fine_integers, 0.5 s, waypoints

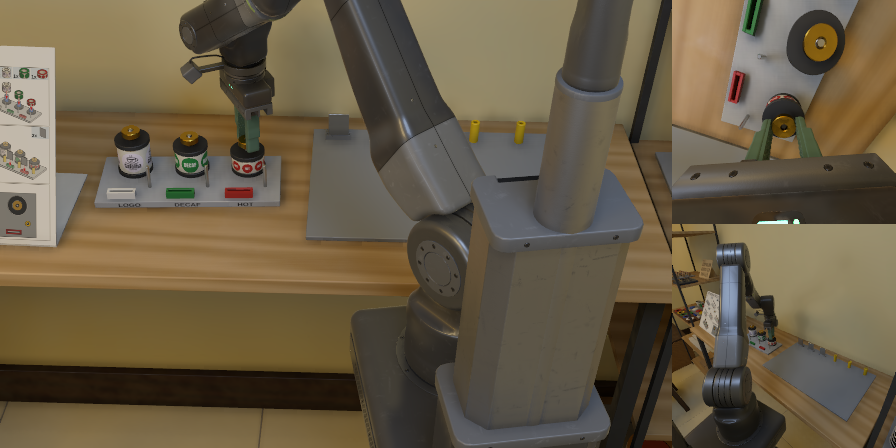R 558 241 72, 1 0 -100, 95 32 1, 29. Base. Camera -807 298 975, 77 -12 -62, -14 -99 1
55825,24133,7158,18305,25474,71,2876,0,0,0

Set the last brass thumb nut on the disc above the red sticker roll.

55847,24148,7008,27740,14750,105,22,12,-1,-10
